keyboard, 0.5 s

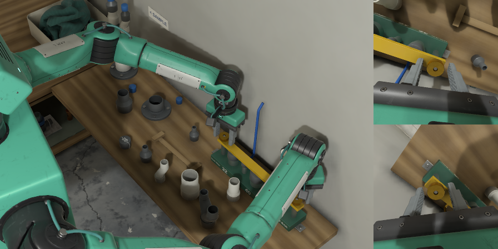R 290 1325 967, 0 100 1, -100 0 -3, 48. L 99 1327 1203, 0 100 -1, -76 1 65, 48. Base. Camera 2190, -1 73 69, 100 1 0

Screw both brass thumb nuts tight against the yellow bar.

R> q59 L> a1 s1 q60
